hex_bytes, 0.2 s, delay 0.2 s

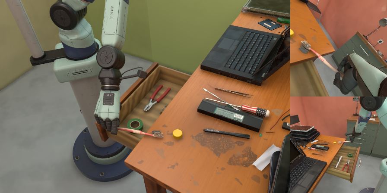R -166 674 541, -8 99 -13, -7 -13 -99, 0, tips 19 36 107, 19 55 108, 6 45 63, -10 43 56, -22 41 51. Camera 1447, -7 70 71, 100 10 0

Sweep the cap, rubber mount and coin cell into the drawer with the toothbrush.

8247BC7F27EA846655FFF800800800800800800800800800800800800800800800
